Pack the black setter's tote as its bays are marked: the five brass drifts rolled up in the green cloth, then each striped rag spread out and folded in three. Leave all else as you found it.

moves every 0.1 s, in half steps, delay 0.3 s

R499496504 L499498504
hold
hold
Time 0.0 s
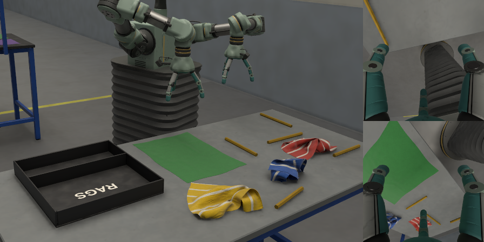C520 R503620649500600500559500581142t500418647i571541647m429541647e436537654 L561617712500600500441500419142t500582647i571459647m429459647e589567776

hold
R499498502
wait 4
Lt500499500
L503498502
L506500502t500497500i497501500m503501500
L515504503500502500500t500496502i493504503m507504503
L522508503500504500500t500497500i498502500m502502500
L531510504500506500500t500496501i495503502m505503502
L537512502498508499500t500489503i485508504m515508504
L539512502498508499500t500498499i498501499m502501499
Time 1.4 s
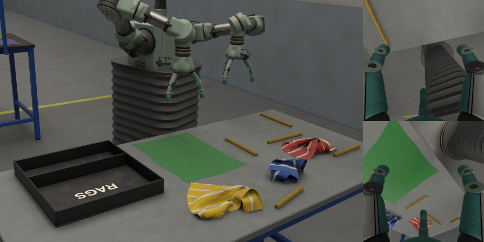C520 R503620649500600500559500581142t500418647i571541647m429541647e436537654 L562618712500600500441500419142t500579647i568460647m432460647e590567776

L539514502500508500500t500500498
L539514502500508500500t500502497i505497496m495497496
L539514502t500498499i501500498m499500498
L541514503500508500500t500495500i498501499m502501499
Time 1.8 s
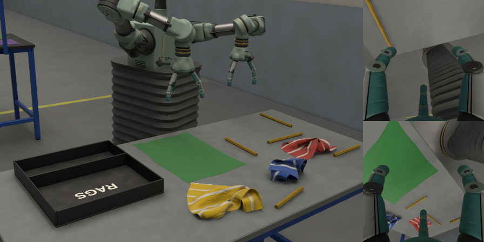C520 R503620649500600500559500581142t500418647i571541647m429541647e436537654 L568620712500600500438500422121t500571649i558466650m442466650e591568778

L541514503500508500500t500494500i496502500m504502500
L541514503500508500500t500495500i496502500m504502500
L541514503498506499500i496503500m504503500
L539514502498506499500i496503500m504503500
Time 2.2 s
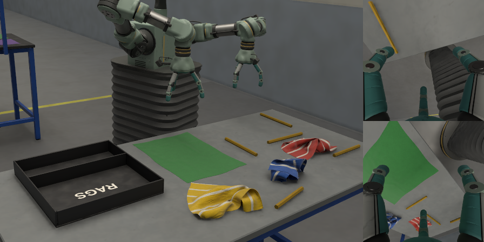C520 R503620649500600500559500581142t500418647i571541647m429541647e436537654 L575623712500600500434500425125t500570647i561465647m439465647e592569780

L539514502498508499500t500495500i496503500m504503500
L539514502500508500500t500493500i496502500m504502500
L541514503500508500500i495502500m505502500
L541514503500508500500t500494500i495502500m505502500
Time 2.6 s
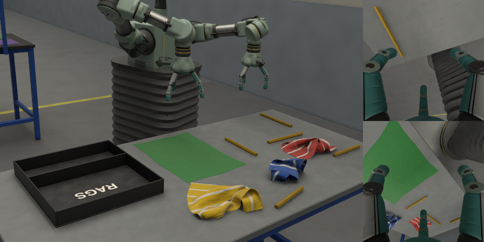C520 R503620649500600500559500581142t500418647i571541647m429541647e436537654 L582625712500600500431500427115t500566647i557468647m443468647e593571782

L541514503i496503500m504503500
L539512502500506500500t500494500i496503500m504503500
L539512502500506500500t500496500i496503500m504503500
L539514502500508500500t500494500i495502500m505502500
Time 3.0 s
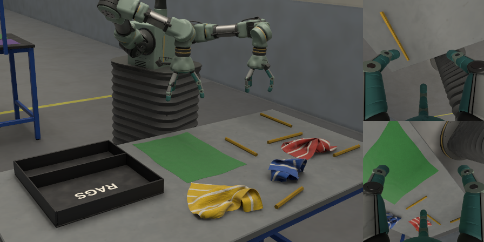C520 R503620649500600500559500581142t500418647i571541647m429541647e436537654 L589628711500600500428500431102t500558647i551470647m449470647e593572782

L541514503498508499500t500497500i495502500m505502500
L538516503498508499500t500494500i495502500m505502500
L538516503498508499500t500497500i496503500m504503500
L537518502500508500500t500496500i496503500m504503500
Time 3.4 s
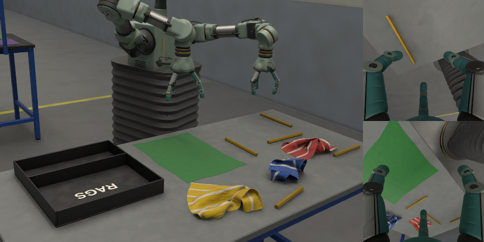C520 R503620649500600500559500581142t500418647i571541647m429541647e436537654 L595631711500600500425500433090t500552647i547473646m453473646e593573782

L537520502500508500500t500495500i496503500m504503500
L535526501500506500500t500495499i496502500m504502500
L537532502500506500500t500495497i496502498m504502498
L534538503t500495496i496502497m504502497
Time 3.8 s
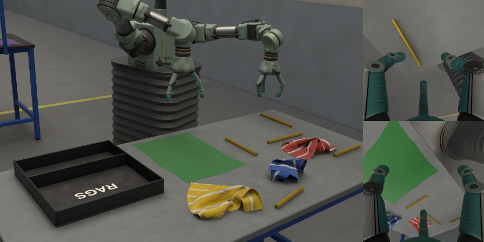C520 R503620649500600500559500581142t500418647i571541647m429541647e436537654 L601633711500600500423500436081t500548647i542476646m458476646e594574782

L532542502498504499500t500495494i495503494m505503494
L531546501498504499500t500495494i495503494m505503494
L529546502498506499500t500495494i496503494m504503494
L528544501t500497496i496502494m504502494
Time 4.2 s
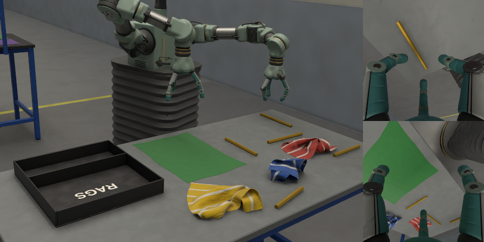C520 R503620649500600500559500581142t500418647i571541647m429541647e436537654 L607639711500600500421500439069t500541644i537478645m463478645e593577781

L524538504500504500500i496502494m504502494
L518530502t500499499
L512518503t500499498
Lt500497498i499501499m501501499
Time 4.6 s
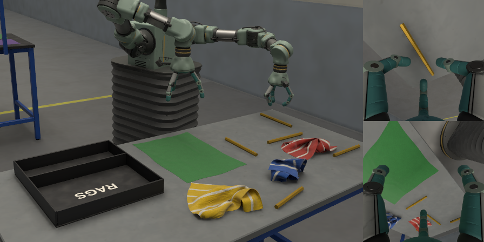C520 R503620649500600500559500581142t500418647i571541647m429541647e436537654 L613647711500600500419500441054t500535636i530483636m470483636e593583779

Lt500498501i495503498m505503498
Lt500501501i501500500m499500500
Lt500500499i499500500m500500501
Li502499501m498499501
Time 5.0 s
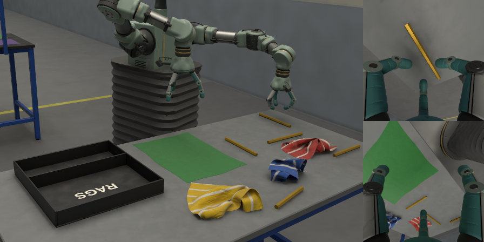C520 R503620649500600500559500581142t500418647i571541647m429541647e436537654 L615651711500600500419500442049t500533634i528484633m472484633e593585778

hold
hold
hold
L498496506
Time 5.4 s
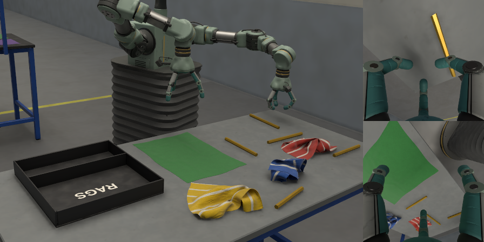C520 R503620649500600500559500581142t500418647i571541647m429541647e436537654 L615651711500600500419500442048t500533634i527484633m472484634e593585778

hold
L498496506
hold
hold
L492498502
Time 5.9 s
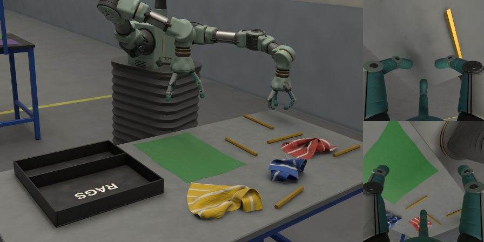C520 R503620649500600500559500581142t500418647i571541647m429541647e436537654 L615651711500600500419500442048t500533634i528484633m472484634e593585778

L482498498500502500500
L467500493
L452504486498504499500e496512488
L435506479e494516487
L423508476500504500500
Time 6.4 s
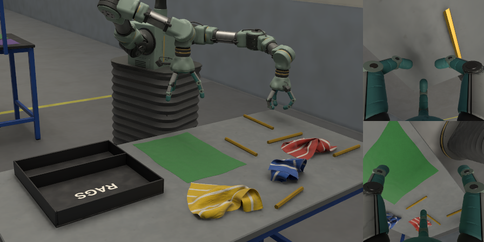C520 R503620649500600500559500581142t500418647i571541647m429541647e436537654 L614651711500600500418500442048t500533634i528484633m472484634e593585778

L418510473500504500500t500499499i500500499m500500499
L419514474500504500500i500500499m500499500
L437528480t500497499i497502499m503502499
L460540488t500500501i499500500m500499500
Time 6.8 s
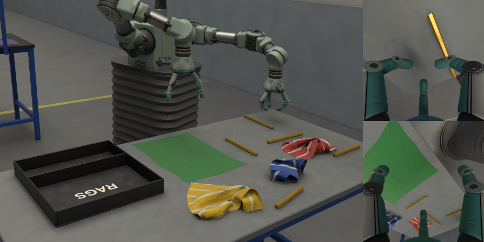C520 R503620649500600500559500581142t500418647i571541647m429541647e436537654 L605652707500600500417500444048t500533634i528484633m472484634e592586777

L479542496t500499500i497502499m503502499
L493532500t500501500i501499500m499500500
L496518502
hold
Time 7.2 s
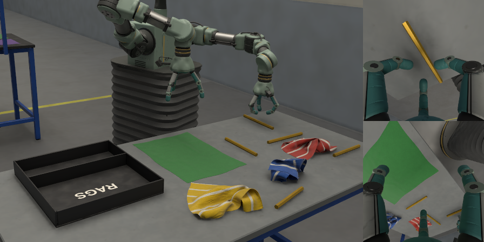C520 R502620649500600500559500581142t500418647i571541647m429541647e436537654 L594656703501600500416500445045t500531633i526485632m474485633e591589774

hold
hold
L499502504t500501500m501500500
L499508504t500498500i497502499m504502499
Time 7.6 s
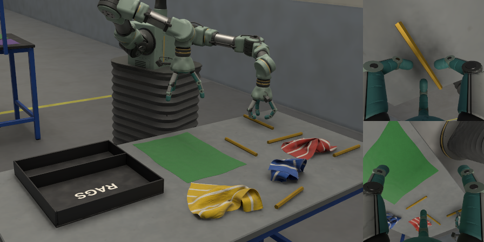C520 R503620649500600500559500581142t500418647i571541647m429541647e436537654 L593660703500600500416500445046t500531633i527484632m473485633e590592773

L499516504i498501500m502501500
L499522504t500498499i497502499m504502498
L498522503t500495497i492505497m508504496
L498518503t500499500i500500501m500500501
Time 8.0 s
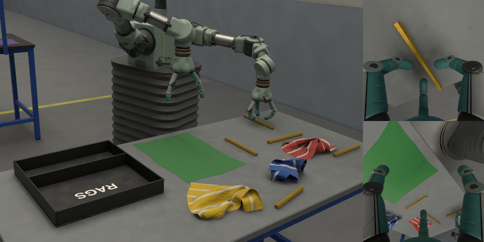C520 R503620649500600500559500581142t500418647i571541647m429541647e436537654 L593661703500600500416500445044t500531633i526485632m475485632e590592773

Lm498499502
L499504504
hold
hold
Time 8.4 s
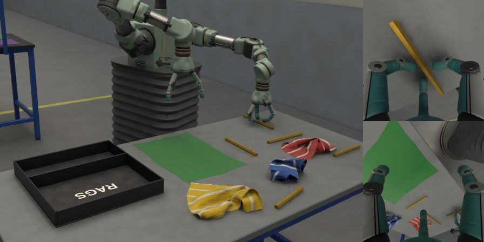C520 R503620649500600500559500581142t500418647i571541647m429541647e436537654 L593665703500600500416500445036t500528632i522487631m479487631e590595773

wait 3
L499500502
hold
hold
L498500503
L499500504
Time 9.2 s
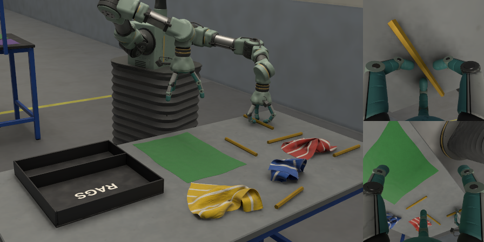C520 R503620649500600500559500581142t500418647i571541647m429541647e436537654 L593666703500600500416500445040t500529633i525486633m476486633e590595773

L499500504
hold
hold
hold
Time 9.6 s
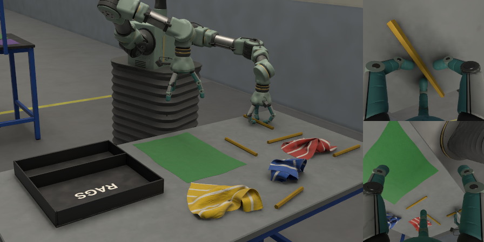C520 R503620649500600500559500581142t500418647i571541647m429541647e436537654 L593666703500600500416500445040t500529633i525486633m476486633e590596773

L499498502
L499500502
hold
L498500503
L498500503
L498502503
hold
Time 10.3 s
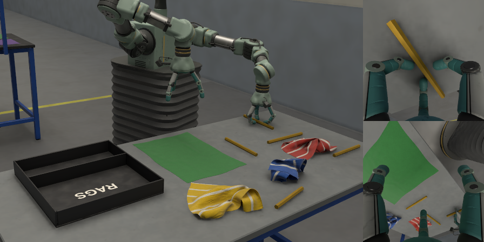C520 R503620649500600500559500581142t500418647i571541647m429541647e436537654 L593667703500600500416500445040t500529633i525486633m476486633e590596773

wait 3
Lm499500500
hold
Lm499499500
hold
hold
Lt500495500i496503500m504502500
hold
Lt500495500
Lt500497500i496502500m504502500
Lt500498500i496502500m504502500
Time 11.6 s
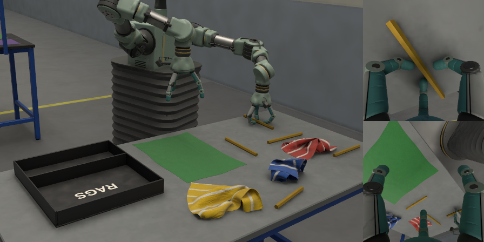C520 R503620649500600500559500581142t500418647i571541647m429541647e436537654 L593667703500600500416500445037t500526632i523487632m477486632e590596773

Lt500498500m504502500
Lt500497500i496502500m504503500
Lt500497501i496502501
Lt500497501i496502501m503503501
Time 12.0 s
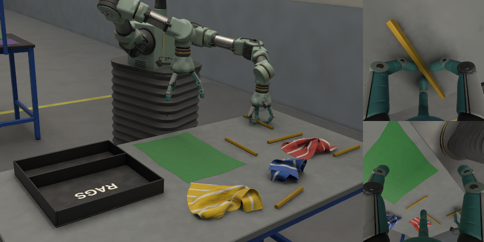C520 R503620649500600500559500581142t500418647i571541647m429541647e436537654 L593667703500600500416500445028t500522632i519489632m481489632e590596773

Lt500496500i496502500m504502500
Lt500501500i496503500m504502500
Li496503500m504503500
Li496503500m504503500
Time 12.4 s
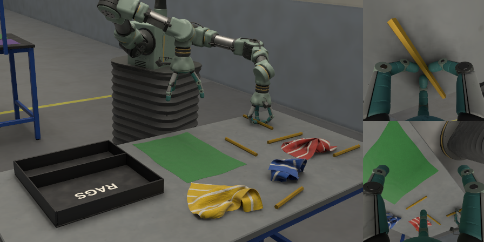C520 R503620649500600500559500581142t500418647i571541647m429541647e436537654 L593667703500600500416500445020t500519633i515491633m484491632e590596773

Li496503500m504503500
Li496503500m504503500
Li496503500m504503500
Li496503500m504503500
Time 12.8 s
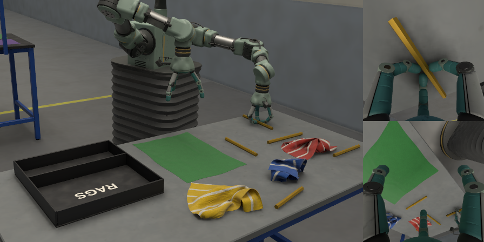C520 R503620649500600500559500581142t500418647i571541647m429541647e436537654 L593667703500600500416500445015t500520633i511493633m488493633e590596773

Li496503500m504503500
Lt500498499i499501499m501501499
L498500503t500495498i496503497m504503497
Lt500492496i493505494m507504494
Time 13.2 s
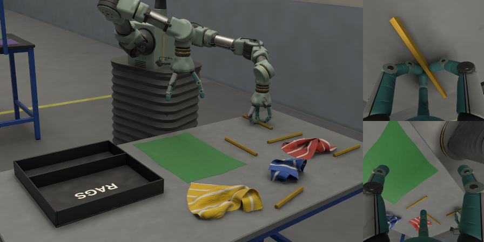C520 R503620649500600500559500581142t500418647i571541647m429541647e436537654 L593667703500600500416500445010t500521633i507495633m492495633e590596773

L501498503t500491496i491506493m509506493
L501498503
Lt500492496
hold
L498500503
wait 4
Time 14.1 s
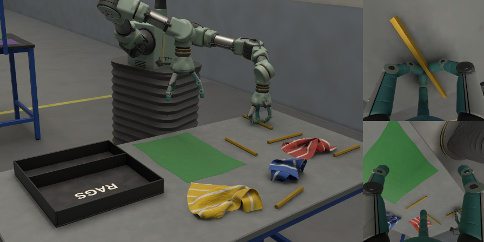C520 R503620649500600500559500581142t500418647i571541647m429541647e436537654 L593667703500600500416500445008t500520632i507496633m493495633e590596773

L501496503
L501494503
L501488503
L499482502t500494497i494504495m506505495
L498480503t500496498i495503496m504503496
L498476503m504503497
L499474504
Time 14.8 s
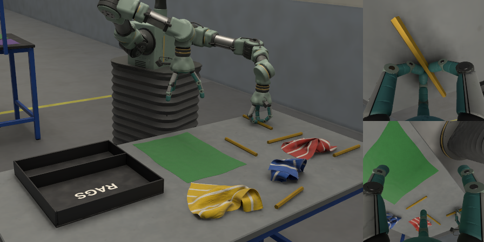C520 R503620649500600500559500581142t500418647i571541647m429541647e436537654 L593666703500600500416500445006t500519632i506496633m494496632e590596773

L501474503502500501500
L501478503
L499484502
hold
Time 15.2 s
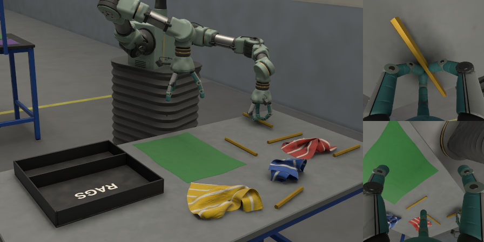C520 R503620649500600500559500581142t500418647i571541647m429541647e436537654 L593663703500600500416500445007t500519632i506496633m494495632e590594773

L498492503
hold
hold
hold
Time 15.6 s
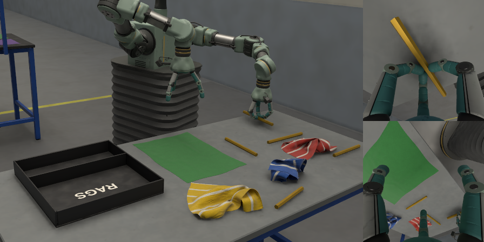C520 R503620649500600500559500581142t500418647i571541647m429541647e436537654 L593661703500600501416500445007t500519632i506496633m494495632e590592773

L501492503
L501488503
L499478504497500501500
L498470503
L496458502
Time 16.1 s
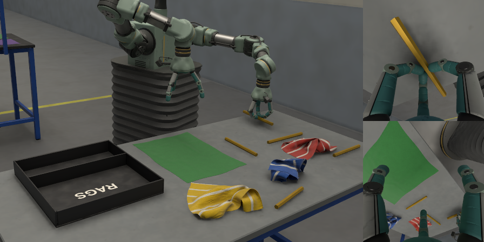C520 R503620649500600500559500581142t500418647i571541647m429541647e436537654 L593661703500600501416500445007t500519632i506496633m494495632e590592773

L493452503
L487448501
L484448499
L479448499
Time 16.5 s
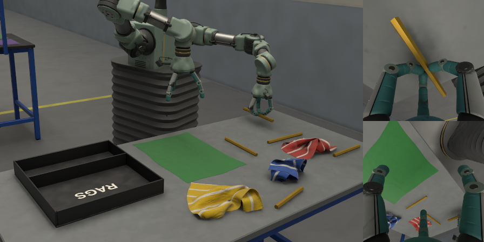C520 R503620649500600500559500581142t500418647i571541647m429541647e436537654 L593656703500600500416500445007t500519632i506496633m494495632e590590774

L478450497
L479454499
L484460499
L488468500
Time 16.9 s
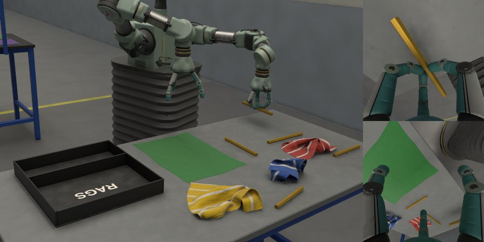C520 R503620649500600500559500581142t500418647i571541647m429541647e436537654 L590648702500600500416499445007t500519632i506496633m494495632e590583773

L490478501
hold
hold
hold
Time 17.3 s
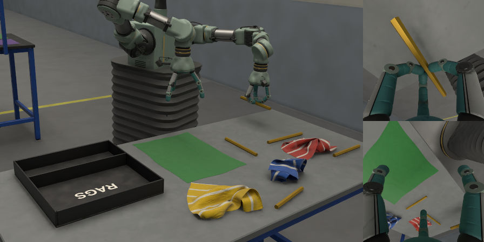C520 R503620649500600500559500581142t500418647i571541647m429541647e436537654 L588643702500600500416500445007t500519632i506496633m494495632e590580773

hold
B501500498
B502500492
B504500484
B507500475
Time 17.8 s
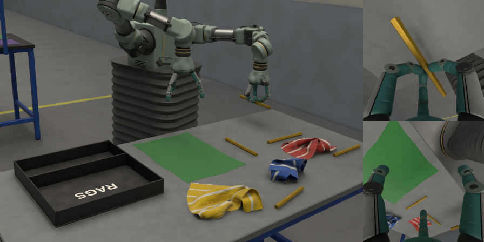C520 R502620649500600500559500581142t500418647i571541647m429541647e436537654 L587642701500600500416499445007t500519632i506496633m494495632e590579772

L499496502 B510499466
B512499458
B514499451
B516499445
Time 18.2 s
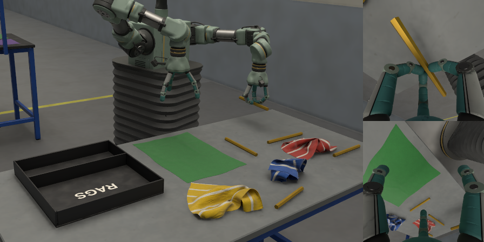C520 R495620645500600500565500576142t500418647i571541647m429541647e429537655 L583642692500600500413499451007t500519632i506496633m494495632e591580762

L499496504498500499500 B518498439
R499496504 B519498433
B521498427
B522498423
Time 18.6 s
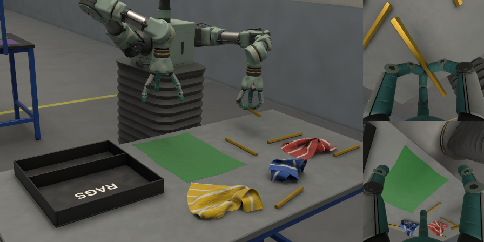C520 R481620639500600500575500567142t500418647i571541647m429541647e419537658 L574642673499600500407499464007t500519632i506496633m494495632e592579745

B523498421
B523498419
B523497417
B523497417
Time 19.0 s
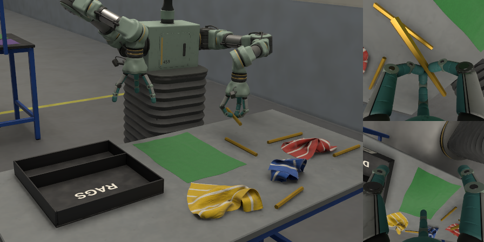C520 R452620634500600501589500546142t500418647i571541647m429541647e395537668 L552642643500600499401500488007t500519632i506496633m494495632e586580706

B524497418
B523498419
B522498422
B521498426
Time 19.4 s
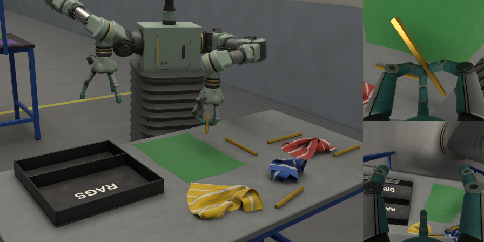C520 R424620636500600500597500522142t500418647i571541647m429541647e377537683 L522642620500600500401500513007t500519632i506496633m494495632e571579672

B520498430
B519498434
B517499440
B515499447
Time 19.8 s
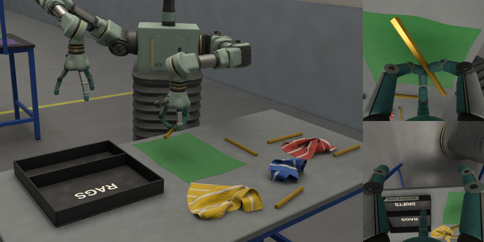C520 R402620642500600500600500502142t500418647i571541647m429541647e367537696 L495642607500600500406500533007t500519632i506496633m494495632e556579652

B513499454
B511499461
B509500469
B506500478
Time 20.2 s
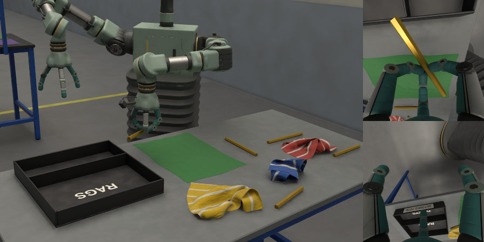C520 R384620651500600500599500485142t500418647i571541647m429541647e359537712 L470642601500600500413500549007t500519632i506496633m494495632e537579633

B504500487
hold
hold
L505496503 B500500500
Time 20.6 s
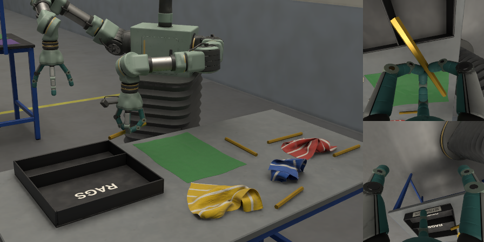C520 R376620657500600500597500477142t500418647i571541647m429541647e356537720 L458642599500600500417500556007t500519632i506496633m494495632e525579625

L511496502500502500500
L522498500
L544500498500506500500
L567502496500510500500
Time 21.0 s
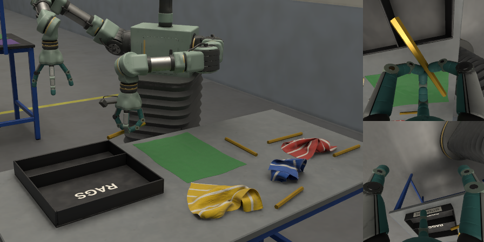C520 R376620657500600500597500476142t500418647i571541647m429541647e356537721 L457642599499600500418500557007t500519632i506496633m494495632e524579624

L590504497500514500500
L606506495500516500500
L615506496500516500500
L618506495500518500500
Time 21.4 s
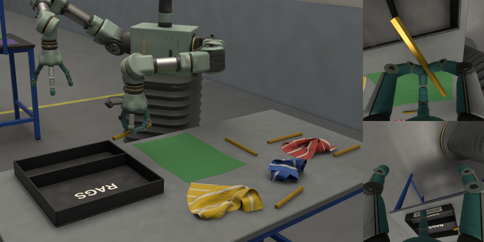C520 R376620657500600500597500476142t500418647i571541647m429541647e356537721 L466643598500600500420500560007t500519632i506496633m494495632e533579623

L618506495500518500500
L616506494500518500500
L611506494502518501500
L611506494503516499500
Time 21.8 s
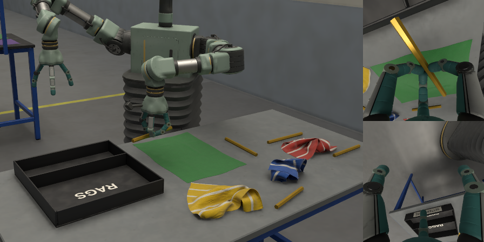C520 R376620657500600500597500476142t500418647i571541647m429541647e355537721 L485645597500600499427500568007t500519632i506496633m494495632e550579624

L606510495501516498500
L600514496500516500500
L586528496500514500500
L573544497500510500500
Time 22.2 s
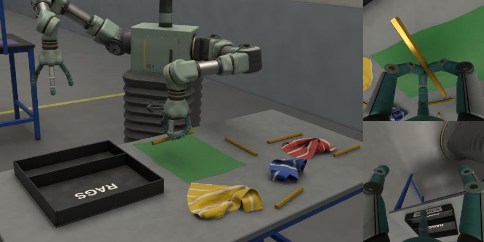C520 R376620657500600500597500476142t500418647i571541647m429541647e355537721 L500646596499600500433499574007t500519632i506496633m494495632e562579627

L554556497500508500500
L540562500
L529560500500504500500
L522552503
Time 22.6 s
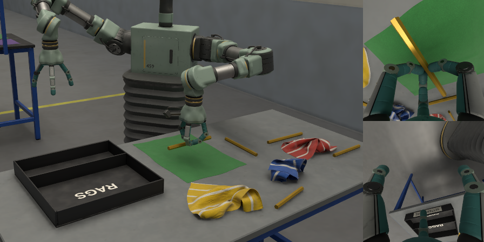C520 R376620657500600500597500476142t500418647i571541647m429541647e355537721 L514651595499600500438500579007t500519632i506496633m494495632e573581631

L516538501498502499500
L511526502498502499500
hold
hold
